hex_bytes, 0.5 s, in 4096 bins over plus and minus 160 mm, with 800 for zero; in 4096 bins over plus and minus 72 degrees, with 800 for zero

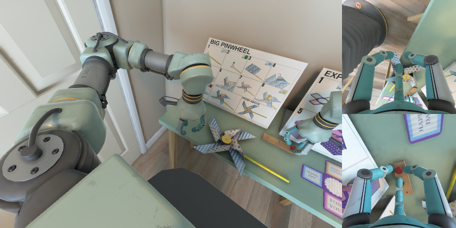R 499 546 309, 0 100 0, -99 0 -13, 27, tips 0 -24 146, 18 10 145, -17 10 145. L 61 453 331, 0 100 0, -30 0 95, 28, tips 0 22 146, 19 -11 147, -19 -11 147. Base. Camera 578, 0 75 66, 100 0 0

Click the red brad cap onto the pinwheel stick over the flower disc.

7FC80581B800800800C8B8007EB81185C83E828799832828800800800800800800CDD800800800800800800800800800800800800
